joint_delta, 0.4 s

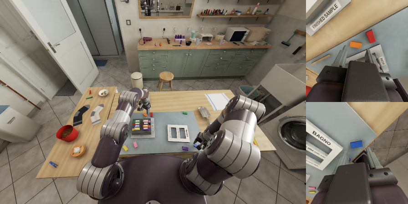R joints 40 13 62 101 1 4 -2, 258 -354 78, 1 0 -100, -63 -78 0, 56. L joints -15 74 -3 63 -1 45 -23, 574 49 79, 0 1 -100, -63 -78 -1, 56. Torso joints 784. Base. Camera 21 -4 856, 65 -2 -76, -3 -100 0

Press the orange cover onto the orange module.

R500500500500501500500500 L503533501471500496497500 B500500500
